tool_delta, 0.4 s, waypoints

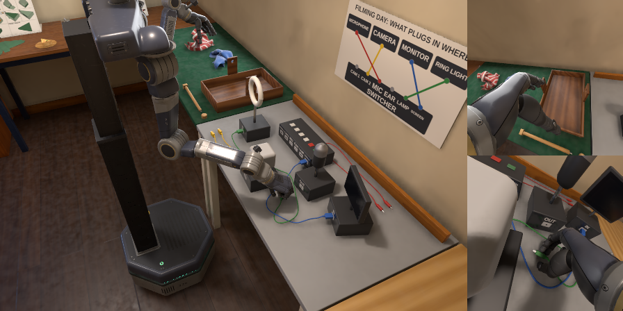R 165 981 872, 0 99 12, 100 0 2, 22, tips 15 29 125, 24 65 125, 6 65 125, -10 40 66, -21 39 60. L -138 650 1602, 36 91 -21, -51 0 -86, 96, tips 15 12 123, 21 -106 124, 4 -106 125, -13 -107 122, -28 -104 102. Base. Camera 1011, -1 67 75, 100 1 0

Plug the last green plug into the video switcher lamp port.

R499491502500500500499t500500500i500500500m500499500r500500500l501500499 L500500501 B500500500
